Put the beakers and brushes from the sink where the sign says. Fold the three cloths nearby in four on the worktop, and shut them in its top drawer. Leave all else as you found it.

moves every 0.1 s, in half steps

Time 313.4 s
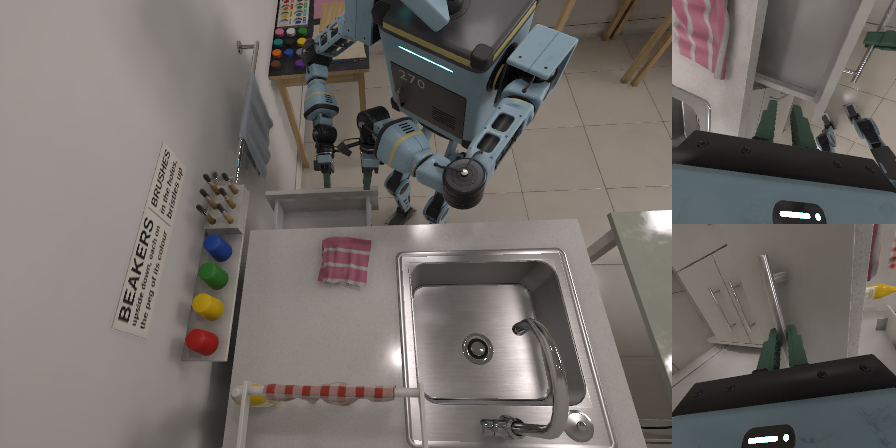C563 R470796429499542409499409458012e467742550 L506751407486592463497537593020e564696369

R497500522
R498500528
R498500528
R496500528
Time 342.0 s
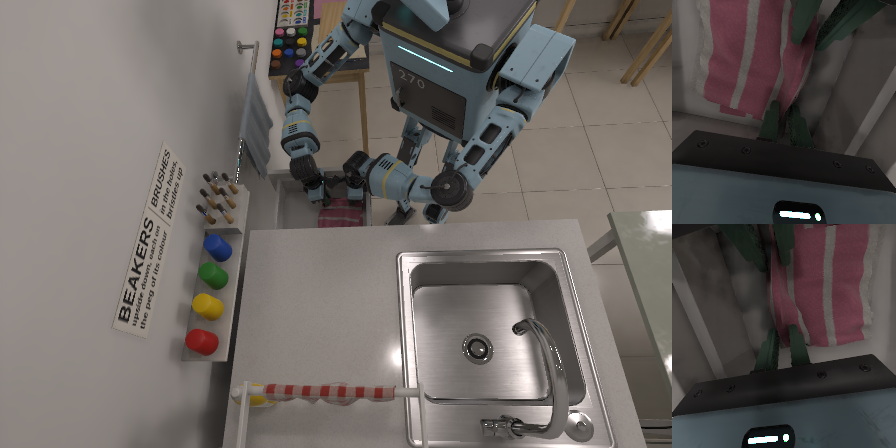C563 R472798423525597499499500400014e455734500 L492796420485599500500500600016e563723381

hold
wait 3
R500498500 L500498500
R502488502500500500505 L500488502
R501478504 L499476504
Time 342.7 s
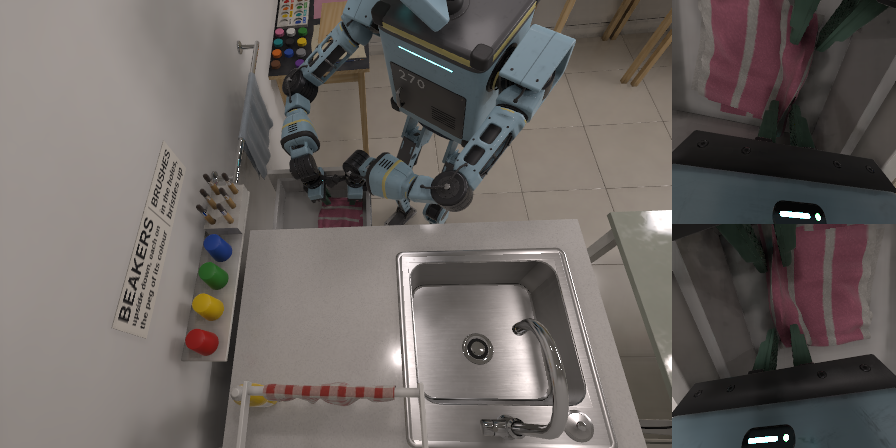C563 R472797423525597499499500400019e455733500 L492795421485599500501500600016e563723380

R499472506500500500497 L499472504
R499468504 L501470504
R500456498 L500458500
R501446494 L499444494e497468483
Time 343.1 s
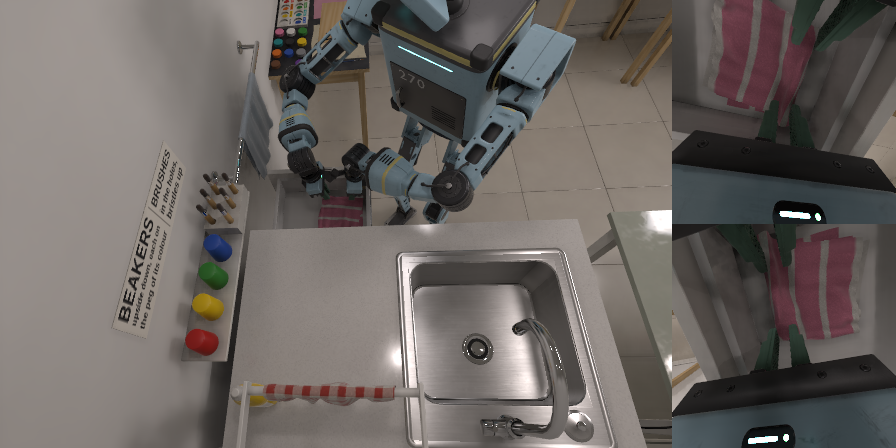C563 R472788423525597499499499400016e453731501 L492786421485599500500501600016e563720379

R501440494 L500438492e498464481
R499440494 L499438494e499466484
R499440494502500500500 L500440492
R502442492 L498444491
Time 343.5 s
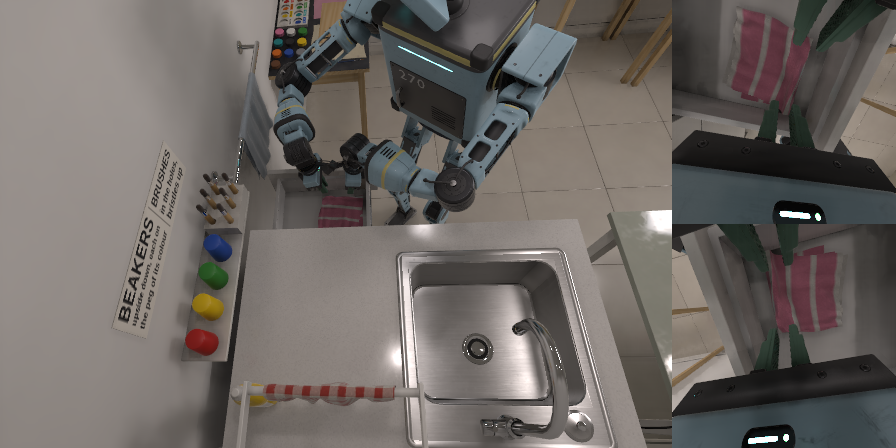C563 R472776422524597499499500400016e450726499 L492774419485599499500501600016e563712375

R503464495 L499466496
R500488498
hold
hold
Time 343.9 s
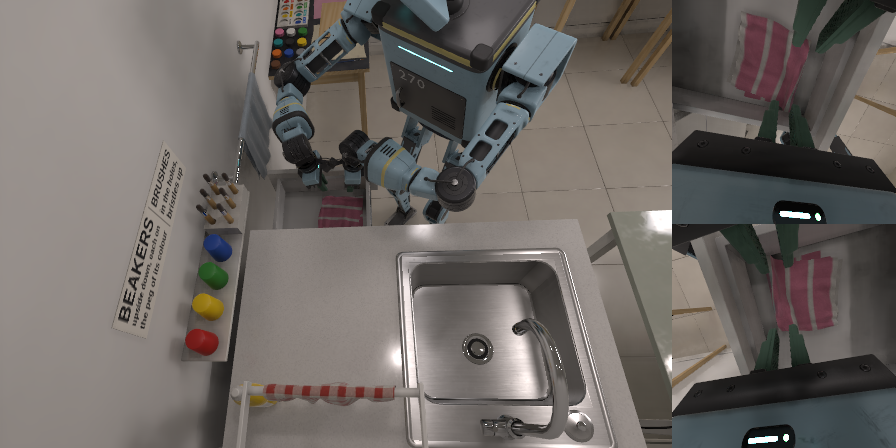C563 R472772421524597500499500400016e450725498 L492770419485599500501500600016e563710374

R497482495496502501504 L500480492498502502503
R494462491491504504507 L500460482491504502507
R489440485486508507500 L500438471485506505500
R485428483484510509503 L500426463483508505503
